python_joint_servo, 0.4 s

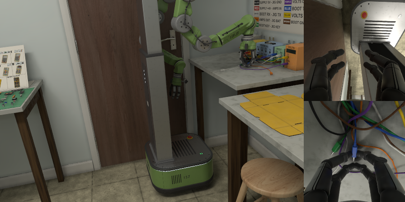R joints -1 -14 44 82 121 146 164, 452 -189 871, 1 0 -100, 74 -67 0, 5, tips 18 -10 145, 18 11 145, -18 5 146, -18 -4 146. L joints -9 -35 -10 100 159 82 -105, 56 192 600, -25 0 -97, 0 -100 0, 50, tips 18 33 146, 18 -33 146, -18 -33 146, -18 33 146. Torso joints 745. Base. Camera -407 -1714 1305, 14 93 -35, 98 -19 -10
right.servo_j([-0.021, -0.246, 0.767, 1.439, 2.119, 2.552, 2.870])
right.gripper.move(0.005)
right.move_thumb(0.018, -0.010, 0.145)
right.move_index(0.018, 0.011, 0.145)
right.move_middle(-0.018, 0.005, 0.146)
right.move_ring(-0.018, -0.004, 0.146)
left.servo_j([-0.155, -0.614, -0.170, 1.738, 2.775, 1.423, -1.841])
left.gripper.move(0.050)
left.move_thumb(0.018, 0.033, 0.146)
left.move_index(0.018, -0.033, 0.146)
left.move_middle(-0.018, -0.033, 0.146)
left.move_ring(-0.018, 0.033, 0.146)
torso.move(0.745)
base.move(0.000, 0.000, 0.000)

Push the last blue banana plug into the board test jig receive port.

right.servo_j([0.069, -0.362, 0.828, 1.505, 2.092, 2.583, 2.753])
right.gripper.move(0.000)
right.move_thumb(0.018, 0.016, 0.129)
right.move_index(0.018, -0.027, 0.120)
right.move_middle(-0.018, -0.035, 0.115)
right.move_ring(-0.018, 0.035, 0.115)
left.servo_j([-0.156, -0.614, -0.170, 1.738, 2.775, 1.423, -1.840])
left.move_index(0.018, -0.033, 0.147)
left.move_middle(-0.018, -0.033, 0.147)
left.move_ring(-0.018, 0.033, 0.147)
